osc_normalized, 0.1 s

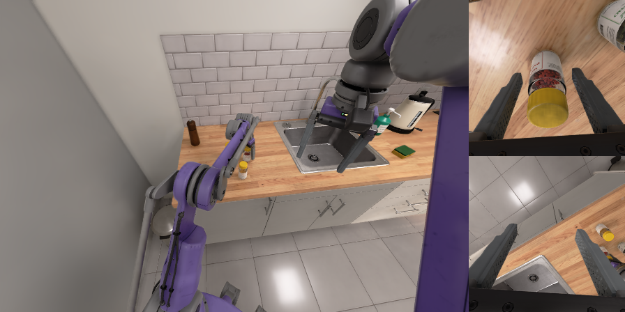R 350 0 1304, 0 0 -100, 0 100 0, 80. L 607 304 954, 17 -3 -99, 21 98 0, 68. Camera 28 42 1569, 61 37 -71, 52 -86 0

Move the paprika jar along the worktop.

[0.000, 0.000, 0.000, 0.000, 0.000, 0.000, -1.00, 0.000, 0.000, 0.000, 0.000, 0.000, 0.000, 0.30]
